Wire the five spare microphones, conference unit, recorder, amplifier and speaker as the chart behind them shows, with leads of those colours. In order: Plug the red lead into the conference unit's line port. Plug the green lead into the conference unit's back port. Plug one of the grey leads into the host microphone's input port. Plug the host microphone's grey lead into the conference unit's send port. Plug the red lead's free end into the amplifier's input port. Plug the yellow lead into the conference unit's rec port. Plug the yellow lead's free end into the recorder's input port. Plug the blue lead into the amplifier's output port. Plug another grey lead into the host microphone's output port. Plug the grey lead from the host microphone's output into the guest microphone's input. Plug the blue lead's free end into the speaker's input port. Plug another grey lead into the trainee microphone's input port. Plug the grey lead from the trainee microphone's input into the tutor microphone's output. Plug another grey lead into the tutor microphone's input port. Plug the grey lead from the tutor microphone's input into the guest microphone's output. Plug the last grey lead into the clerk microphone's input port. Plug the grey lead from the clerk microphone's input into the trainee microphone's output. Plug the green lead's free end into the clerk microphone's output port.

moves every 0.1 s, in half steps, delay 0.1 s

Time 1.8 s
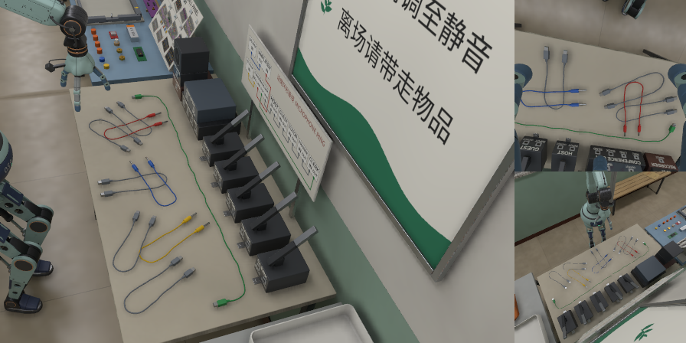C544 R389763598499600500497500600142t500418647i571541647m429541647e307673588

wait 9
R501502502t500501500i499500500m501500500
R507506508t500512500i490494500m510494500
R511512513
R508508510t500511499i491495499m509495499
Rt500507499i491495499m509495499
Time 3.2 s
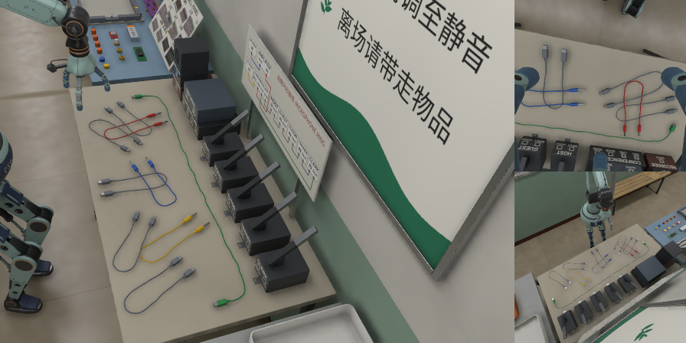C544 R390765599499600500497500600126t500429647i561535647m439535647e309674588

R500500500t500506500i490495500m510495500
Rt500505500i490494500m510494500
Rt500506500i489494500m511494500
Rt500507500i490494500m510494500 B503497503
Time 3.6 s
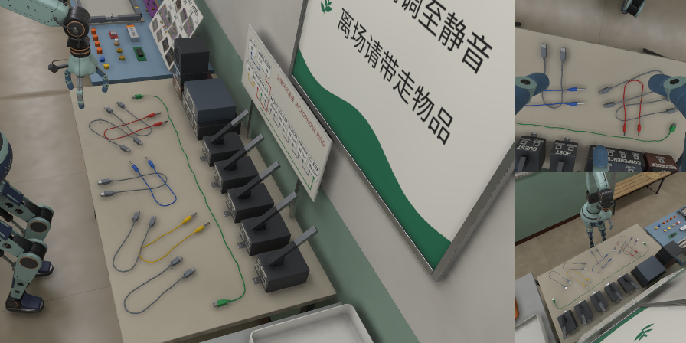C544 R390765600499600500497500600105t500437647i551529647m449529647e309674588

Rt500508500i490494500m510494500 B507492509
Rt500508500i490494500m510494500 B512485516
Rt500508500i490494500m510494500 B517480522
Rt500509500i490494500m510494500 B522475527
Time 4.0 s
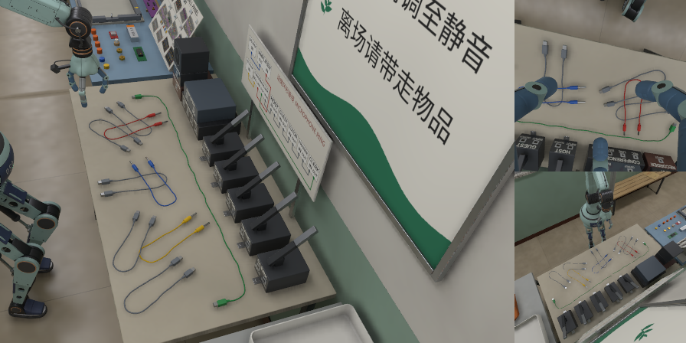C544 R393765599499600500494500600080t500446646i539523647m461523647e314674583

Rt500510500i490494500m510494500 B526471531
Rt500512500i490494500m510494500 B528468534
Rt500512500i489494500m511494500 B530467537
Rt500512500i496497500m504497500 B531466538
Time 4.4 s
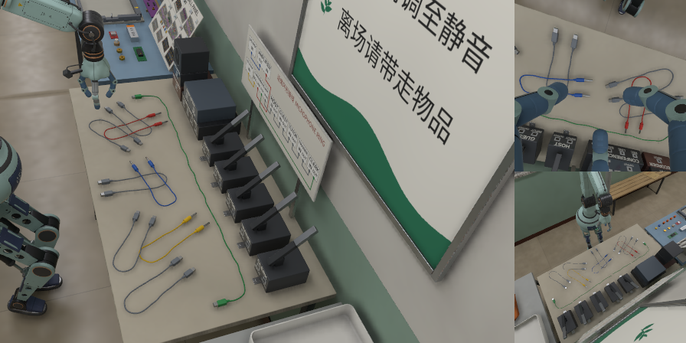C544 R404765595499600500484500599054t500459647i527516647m473516647e327674571

Rt500512500i495497500m505497500 B531466538
Rt500512500 B530467537
Rt500505499i490495497m510495497 B528469534
Rt500504500i499499500m501499500 B525472531
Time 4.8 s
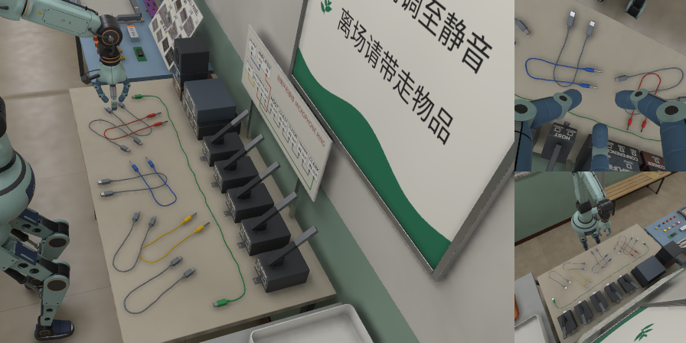C544 R416765592499600500474500597037t500472647i522513647m478513647e339674563

Rt500507498i491495497m509495497 B520477526
Rt500514495i485492493m514492493 B516481521
Rt500500501i503502501m497502501 B512486515
B507492508
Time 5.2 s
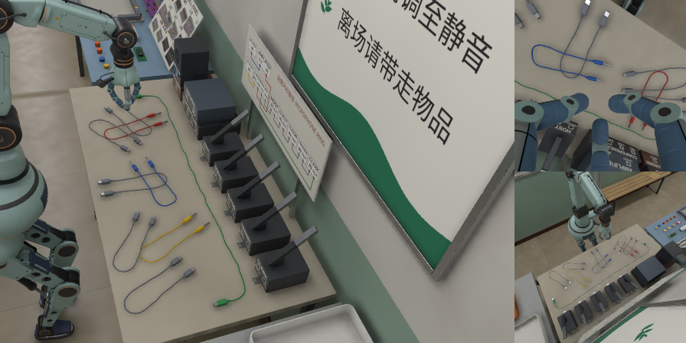C544 R426765591499600500466500594011t500483643i510506642m490506642e353674555

hold
Rt500497501
hold
hold
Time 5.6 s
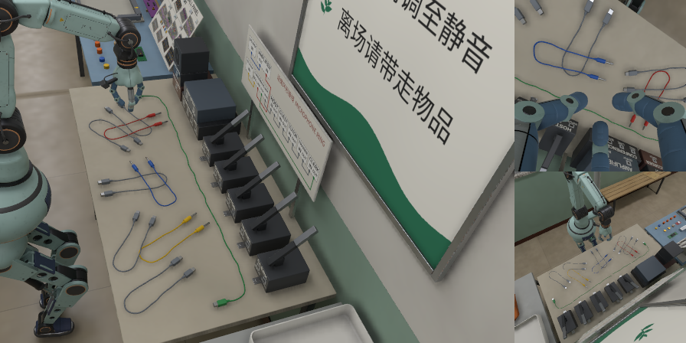C544 R426765591499600500465500594031t500476647i520512646m480512646e353674554

hold
hold
R502506508502504498500
R506516522506510498500
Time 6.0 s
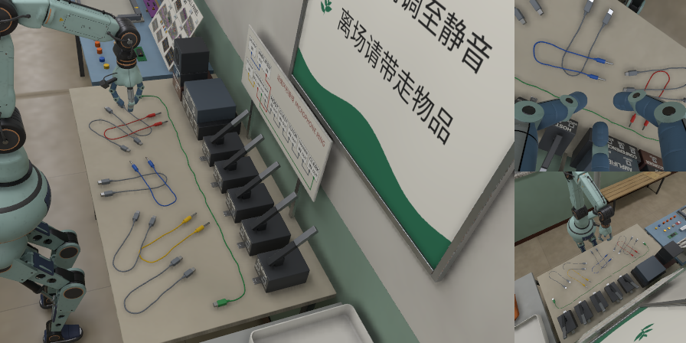C544 R427765592499600500465500594032t500476647i521512647m479512647e354674554

R512530538508518496500
R516542556514526494500
R516552572520534492500
R516562584524544492500
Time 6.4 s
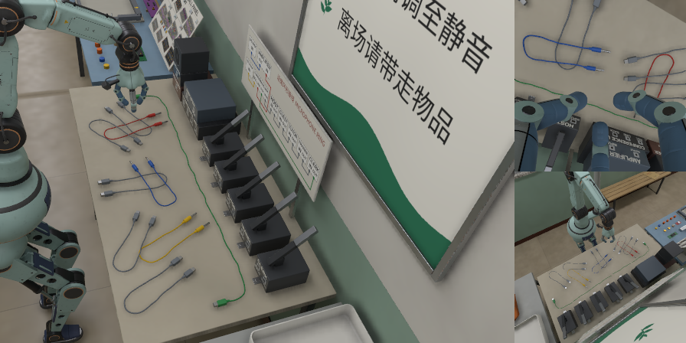C544 R429771599503600506477495597032t500476647i521512647m479512647e357674556

R514570594528552494500
R511576602532560496500
R505578604536566498500
R499578604540572500500
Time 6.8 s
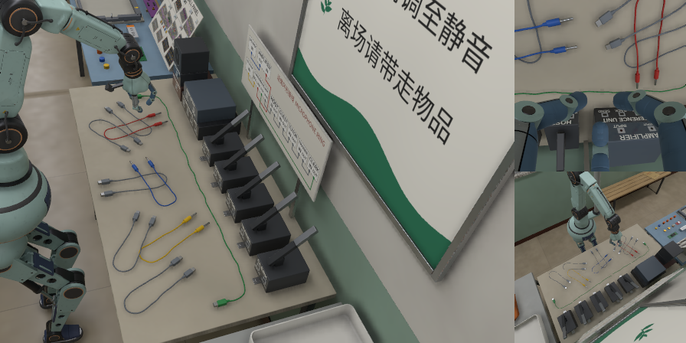C544 R433788623514596524521474594032t500476647i521512647m479512647e369678566

R492576598542576504500
R486574590544578506500
R482570578546576508500
R478564564548574508500
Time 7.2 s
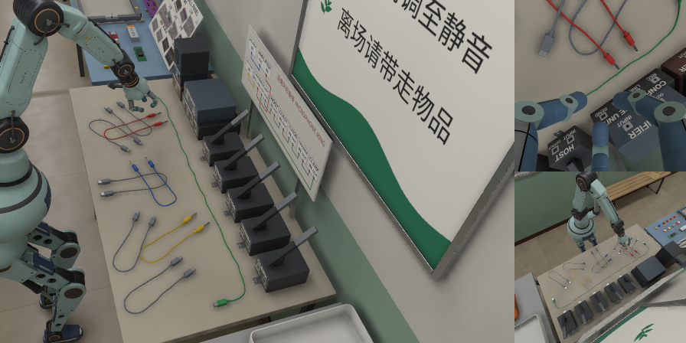C544 R432803641528589537562454563032t500476647i521512647m479512647e375683575

R476556552548574508500
R472546540546568508500
R474540526544560506500
R476534514542552504500
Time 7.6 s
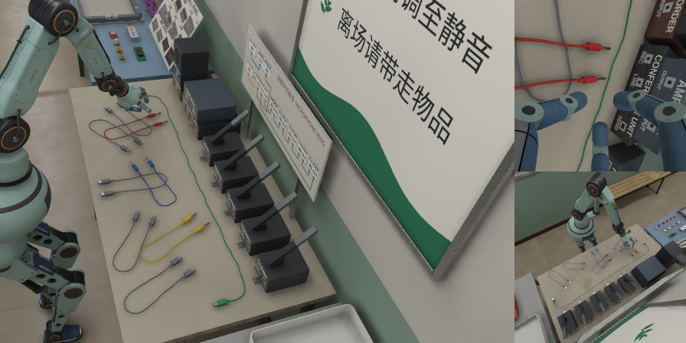C544 R427816653548575545585447498032t500476647i521512647m479512647e379692592

R478526506538544504500
R480518502534538502500
R482512498528530500500
R486508496522522500500
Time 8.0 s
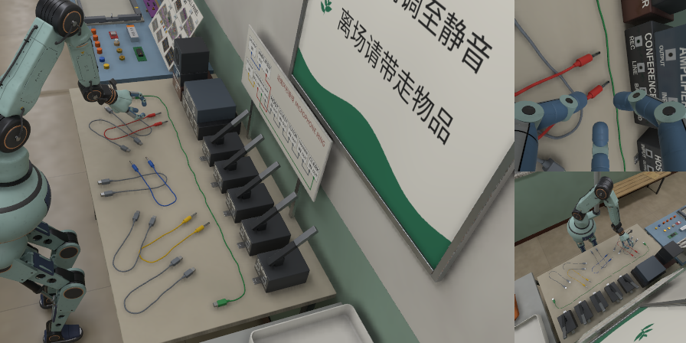C544 R424821654560565547580454461032t500476647i521512647m479512647e379697599

R490506496516514500500
R496502498510508500500
hold
hold
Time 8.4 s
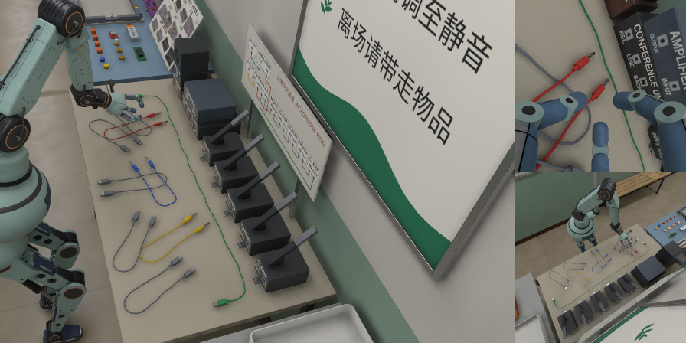C544 R422821654566559547574460446032t500476647i521512647m479512647e379700604

R502502502
R510510506
R522520510
R536532516
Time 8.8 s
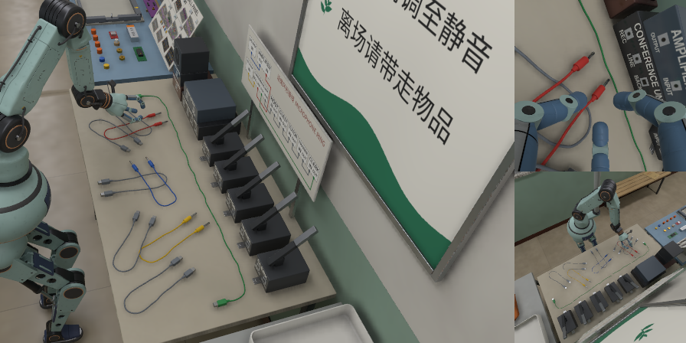C544 R424824655566559547574460446032t500476647i521512647m479512647e381702605

R544542520498498498500
R536534516
R522520510
R508508504
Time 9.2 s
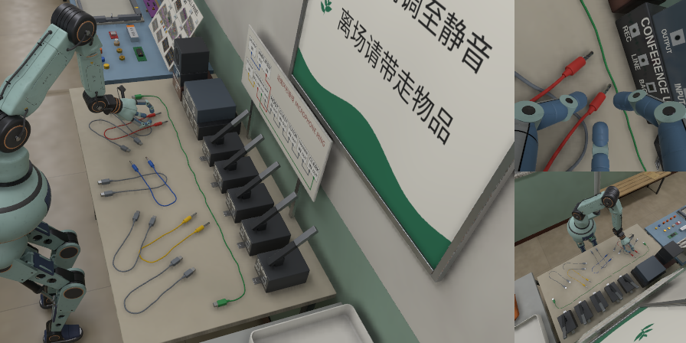C544 R432831658566559547574459447032t500476647i521512647m479512647e386709609

hold
R500500500
hold
R502500500
R512504506
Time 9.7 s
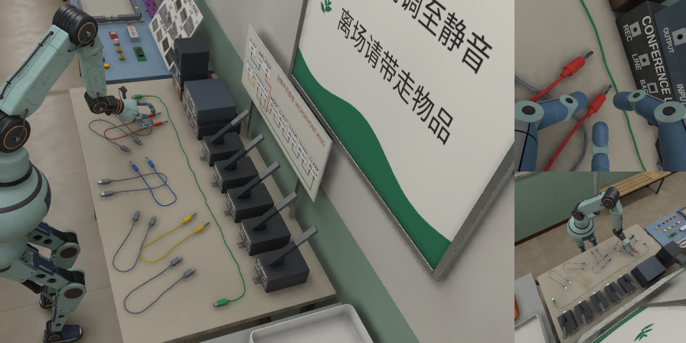C544 R432831658566559547574459447032t500476647i521512647m479512647e386709609

R524508510
R530510512
R530512510t500501500i499499500m501499500
R522518508t500505498i495497498m505497498
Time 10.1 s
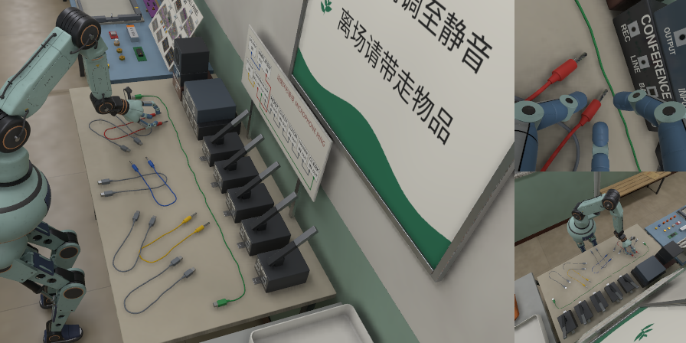C544 R438833661566559547574459447032t500476647i521512647m479512647e389712609

R512522506t500501500i500499500m501500500
R504518504t500504499i496498499m504498499
R500510500t500499501i501501501m499500501
R500506500m499500501
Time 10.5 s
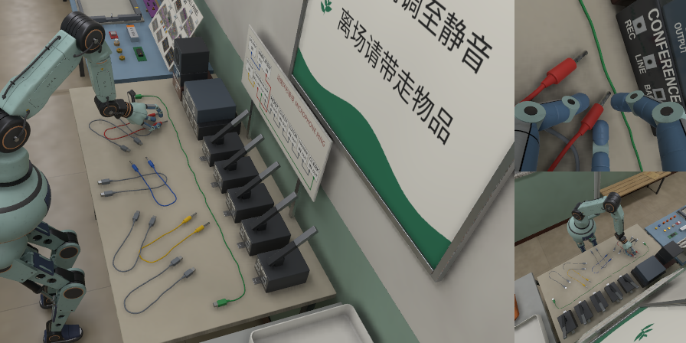C544 R439837661566559547574459447025t500479646i518510646m482511646e391715611

hold
R500502500
Rt500505500i496497500m504497500
Rm505497500
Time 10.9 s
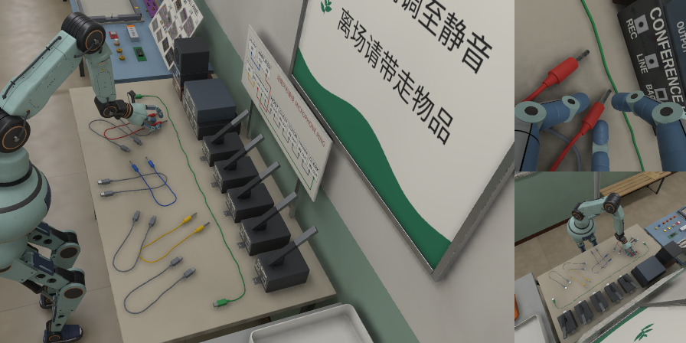C544 R439837661566559547574459447027t500479647i518511647m482511647e391716611

Rt500506500i496497500
Rt500505500i495498500m505497500
Rt500505500i496498500m505497500
Rt500505500i495498500m505497500
